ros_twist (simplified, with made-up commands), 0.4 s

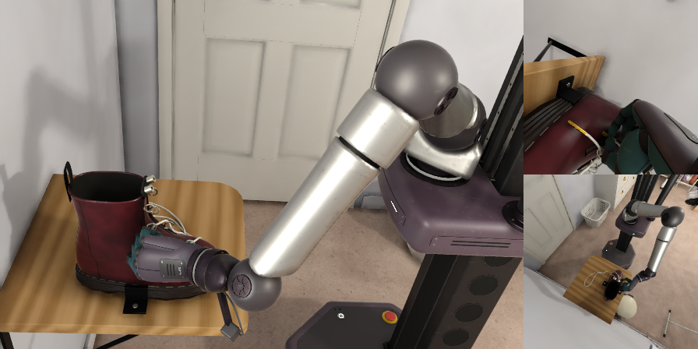R 596 170 119, 27 -92 -29, 96 29 -3, 0, tips 18 36 106, 19 52 107, 6 43 68, -10 41 60, -21 40 54. Base. Camera 507 815 748, -10 -80 -59, -99 5 11

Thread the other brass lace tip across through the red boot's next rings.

twist: {linear: {x: -0.001, y: 0.002, z: -0.005}, angular: {x: 0.00, y: 0.08, z: 0.02}}
gripper: {position: 0.000}
thumb: {thumb_x: 0.000, thumb_y: 0.000, thumb_z: 0.000}
index: {index_x: 0.000, index_y: 0.000, index_z: 0.000}
middle: {middle_x: 0.000, middle_y: 0.000, middle_z: 0.000}
ring: {ring_x: 0.000, ring_y: 0.000, ring_z: 0.000}
little: {little_x: 0.000, little_y: 0.000, little_z: 0.000}
cmd_vel: {linear: {x: 0.000, y: 0.000}, angular: {z: 0.000}}
